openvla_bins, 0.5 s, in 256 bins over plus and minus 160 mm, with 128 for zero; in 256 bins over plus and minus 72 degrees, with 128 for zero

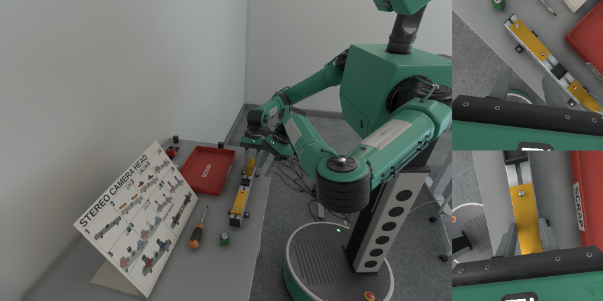R 113 59 1166, -10 98 18, -97 -14 22, 35. L 139 68 932, -39 85 35, -37 -50 79, 50. Base. Camera 744, -1 -84 -54

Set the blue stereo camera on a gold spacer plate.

128 118 122 128 128 128 116 128 128 128 128 128 128 116 128 128 128
